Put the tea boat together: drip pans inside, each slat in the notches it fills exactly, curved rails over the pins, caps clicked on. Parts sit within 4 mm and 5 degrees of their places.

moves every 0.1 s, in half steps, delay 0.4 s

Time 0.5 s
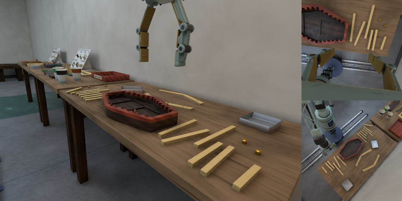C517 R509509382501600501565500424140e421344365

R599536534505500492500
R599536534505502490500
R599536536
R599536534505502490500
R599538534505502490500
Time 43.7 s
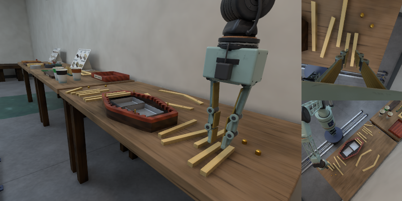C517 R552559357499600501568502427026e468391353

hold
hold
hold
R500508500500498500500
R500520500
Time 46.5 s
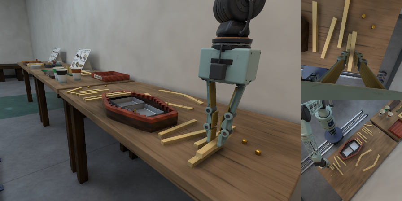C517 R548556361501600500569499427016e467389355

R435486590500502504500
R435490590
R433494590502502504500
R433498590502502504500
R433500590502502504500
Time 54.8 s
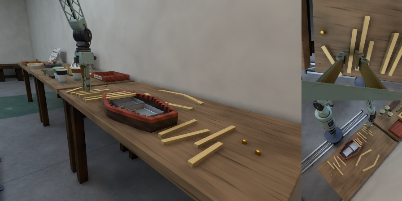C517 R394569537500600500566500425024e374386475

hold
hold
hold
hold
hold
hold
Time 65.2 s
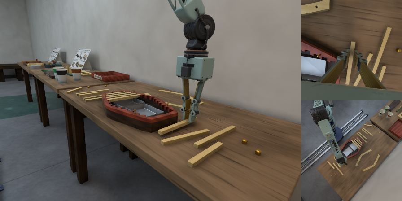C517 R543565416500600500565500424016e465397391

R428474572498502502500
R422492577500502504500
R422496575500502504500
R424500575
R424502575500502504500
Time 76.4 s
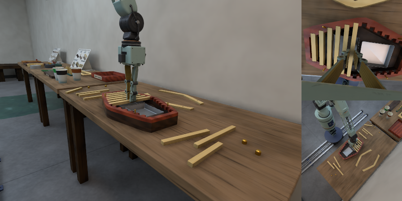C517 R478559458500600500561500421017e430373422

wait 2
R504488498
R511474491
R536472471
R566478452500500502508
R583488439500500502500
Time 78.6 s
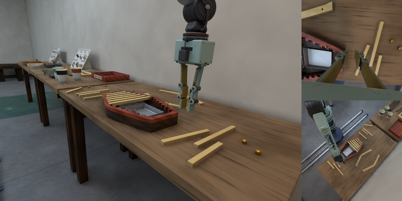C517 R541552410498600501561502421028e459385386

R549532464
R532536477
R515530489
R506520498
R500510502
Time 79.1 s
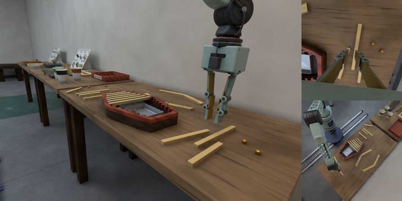C517 R562557394498600501561502421028e471399376

hold
hold
hold
hold
R500510500
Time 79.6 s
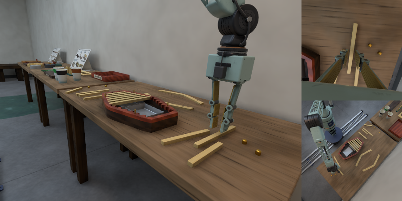C517 R565563392499600500561501421028e474405375

R500520500
R500528500
R500526500
R500518500
R500512500
hold
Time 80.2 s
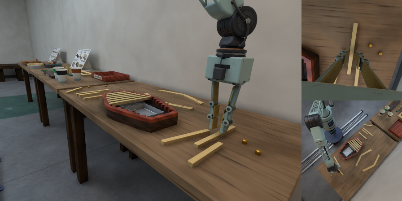C517 R565565392500600500561500421028e475406375

R500502500
hold
R500500500500498500472
hold
hold
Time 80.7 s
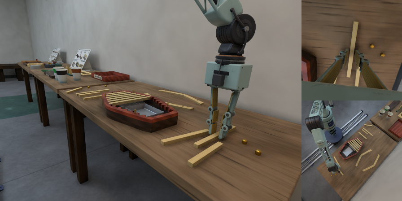C517 R565569392500600500561500421028e476409375

hold
hold
hold
hold
hold
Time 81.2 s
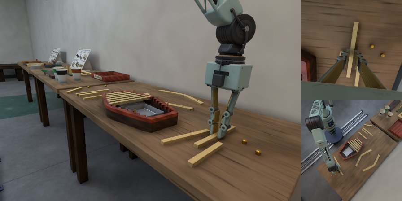C517 R565569392500600500561500421017e476409375

R500486500
R496468502
R483440511
R468424523
R445426539
R428442552
R419460561
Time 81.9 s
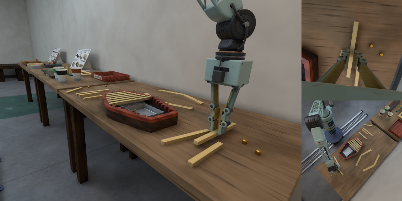C517 R564565392500600500561500421016e475406375

R415470563
R411482566
R409488566
R411492566500502504500
R411496566
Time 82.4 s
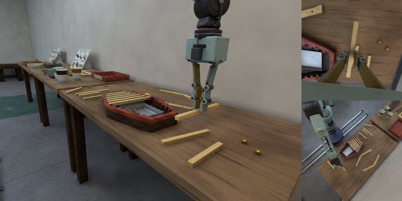C517 R547549405502600500561499421016e462387381

R409500566
R409500566
R409502566
R411504568
R411506566
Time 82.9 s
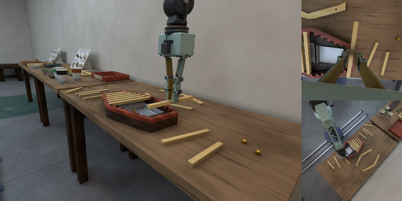C517 R525546421502600499560499420016e449375393

R411508564
R417508561
R428512554
R447520540
R464526525
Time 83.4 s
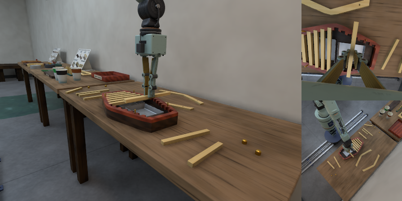C517 R498547440501600499561499420016e437369405

R483524513
R494518504
R500510500
hold
hold
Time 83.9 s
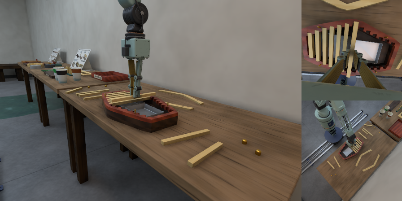C517 R483552451501600499561499420016e430368415

hold
R500508500
R500514500
R500518500
R500518500
R500516500
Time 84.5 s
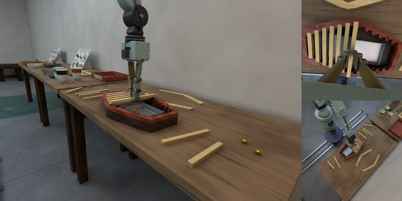C517 R483554452500600500561500420016e431370416

R500510500
R500504500
hold
hold
R500500500500500500514
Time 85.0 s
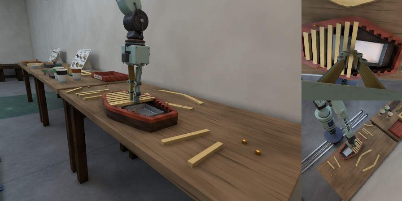C517 R483558452500600500561500420016e433373417

R500500500500500500503
hold
hold
hold
hold
hold
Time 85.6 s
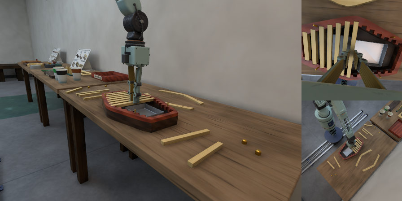C517 R483559452500600500561500420017e434373418

R498488502
R493476509
R470472531
R450480554500498500504
R434488572
R430490576
R428492578500498502500
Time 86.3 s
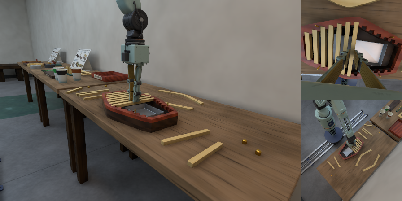C517 R482556452500600500561500420020e432371417

R428494578
R430498576502498502500
R430498576502498502500
R428498576502498502500
R426500578502498502500
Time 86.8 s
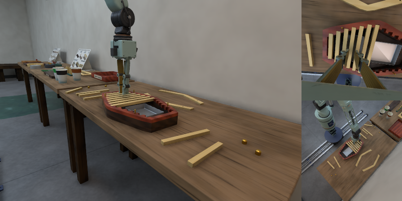C517 R466552471501600499562499421024e419368429

R428502578502498502500
R430502578
R430502578502498504500
R428504576
R428506578502498502500
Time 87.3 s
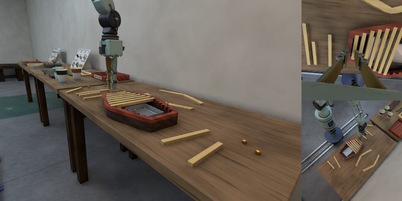C517 R446552492501600499563499422024e406368442

R428508576
R430510576504498502500
R432514574504498502500
R439518567
R449524558502498502500
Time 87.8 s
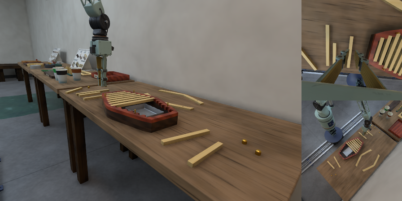C517 R427553513501600499564498423024e392372454

R463528541
R478534526
R491528511
R498518502
R502508498
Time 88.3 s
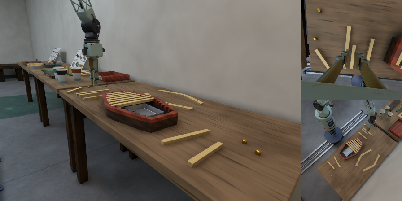C517 R409557532501600498565498424024e381379466

hold
hold
hold
R500510500
R500520500
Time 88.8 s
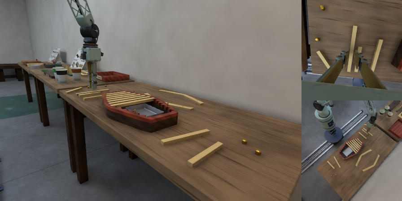C517 R406563535500600499565499424024e380384470

R500528502
R500526500
R500520500
R500512500
R500504500
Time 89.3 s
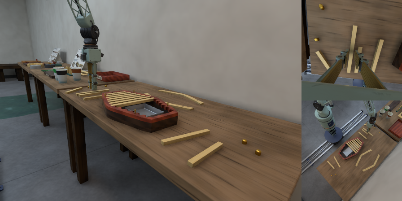C517 R407565535500600500565500424024e381385471

hold
R500500500
R500500500500500500476
hold
hold
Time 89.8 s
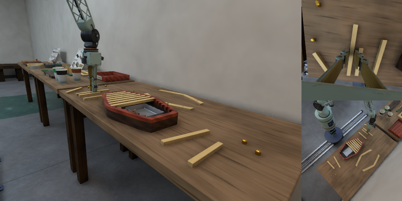C517 R407570535500600500565500424024e382388473

hold
hold
hold
hold
hold
R500486500
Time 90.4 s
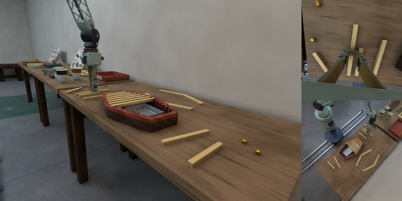C517 R407570535500600500565500424016e382388473

R502468498
R513444485
R528432470
R544432450500502502500
R557444437
R566462428
R570472424496502500500
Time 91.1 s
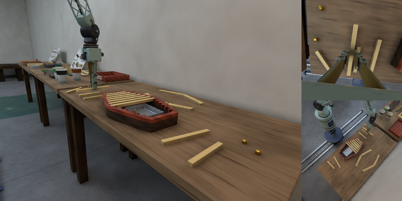C517 R408561533501600500565500424016e381383469

R574480422
R572484420
R572490422496502498500
R572494420
R574496420
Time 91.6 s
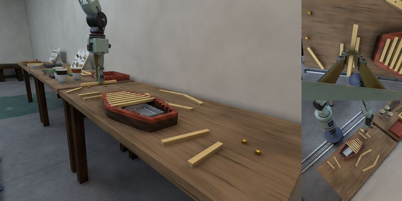C517 R425549515499600502564502423016e390370454

R574498420498502498500
R574500422
R572502422498502498500
R572502420
R572502420498502498500
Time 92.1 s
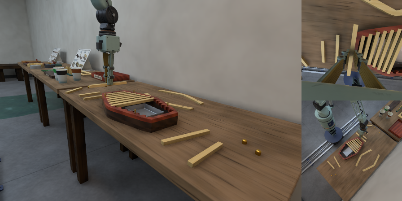C517 R444546493499600501564501423016e402365440

R574502422
R574504422496502498500
R572506422
R570506424498502498500
R564508428
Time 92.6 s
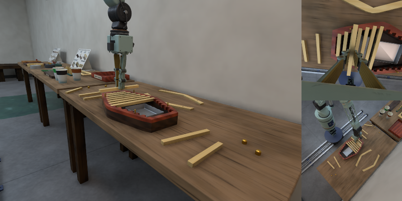C517 R464547471499600502562502422016e415364427

R557514437
R542520454
R528524470498502496500
R513522485
R504516498
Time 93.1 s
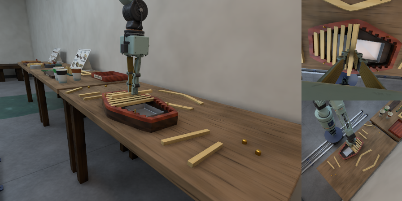C517 R483549451498600501561502421016e428366414

R500508502
R500504502
hold
hold
hold
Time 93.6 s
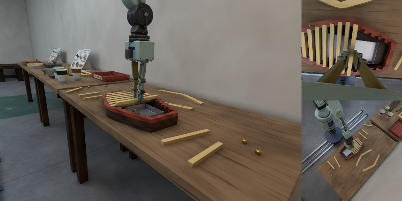C517 R488554445500600501560501420016e434369411

R500508500
R500514500
R500520500
R500518498
R500516500
R500510500
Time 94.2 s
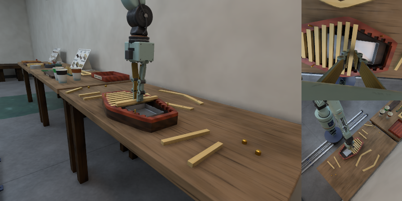C517 R488555445500600500560500420016e434370412

hold
hold
hold
R500502500500500500515
R500502500500500500503
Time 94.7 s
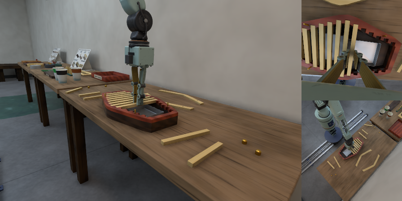C517 R488559445500600500560500420016e437373413

hold
hold
hold
hold
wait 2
R500488498
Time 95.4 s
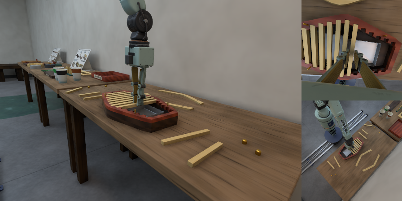C517 R488559445500600500560500420020e437373413

R505476494
R524470472500502500500
R546476448500504500508
R561484431500506502500
R564490424500506502500
R566496422498508500500
R566496422498508498500
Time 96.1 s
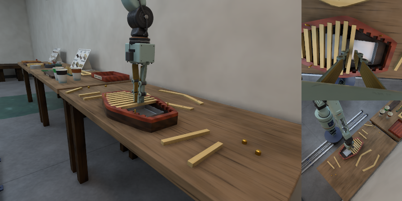C517 R490555443500600500560500420020e436371410

R566500422498506498500
R566500420498506498500
R566502422498508498500
R566504422498508496500
R566510422498506496500
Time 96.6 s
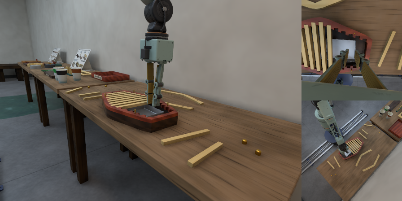C517 R507552423499600501555501416028e445372395

R562514427498506498500
R557520435498506498500
R548528446498504496500
R531532463498504496500
R516534479
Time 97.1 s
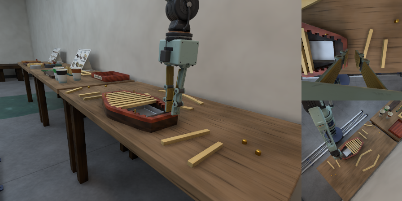C517 R525553401499600501550501413028e454377381

R507528491
R502518498
hold
R500504502
hold
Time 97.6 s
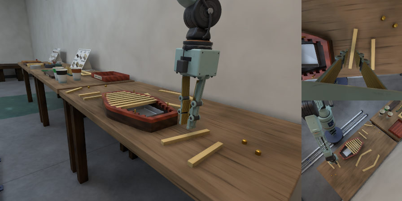C517 R536561388499600501546501411028e462385373

hold
R500510500
R500520500
R500528500
R500524500
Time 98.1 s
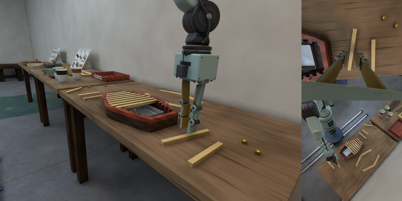C517 R536563388500600500546500411028e463387374

R500518500
R500512500
R500506500
hold
R500500500500500500472
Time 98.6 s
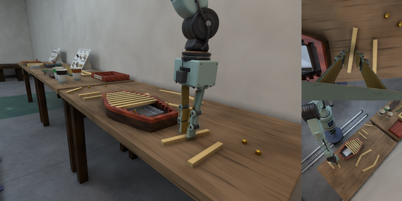C517 R536568388500600500546500411028e465390374

hold
hold
hold
hold
hold
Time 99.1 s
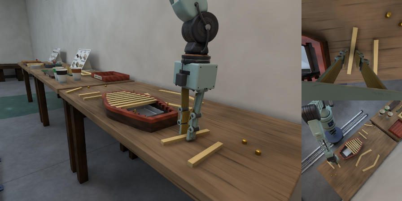C517 R536570388500600500546500411028e466391374

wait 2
R500488500
R498470500
R493444507
R484428519500498500500
R469424537500496502500
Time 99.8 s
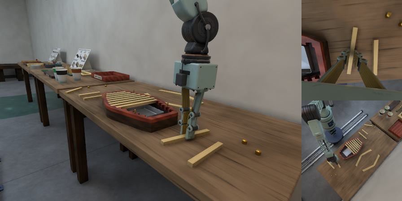C517 R536569388500600500546500411016e466391374

R456434554500494502500
R443452567498494502500
R436468574498492502500
R434482578500492504500
R434492578500492504500
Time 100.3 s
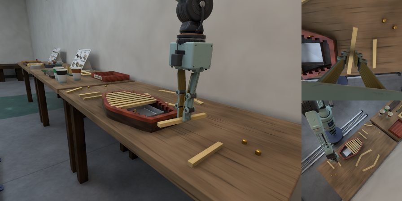C517 R531553394501600501548500412016e458380376

R434498578502492504500
R432502580502492504500
R434502578502492502500
R436506576502492502500
R441510567502494502500
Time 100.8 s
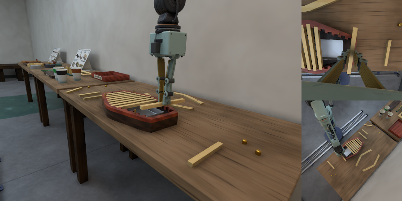C517 R514547414501600499554499416016e445370388

R451516558502496504500
R465522541502496504500
R478528526
R489524511
R496516502
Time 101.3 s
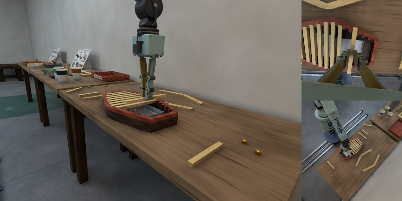C517 R497548434501600499559499419016e437367402

hold
R502504500
hold
hold
R500506500
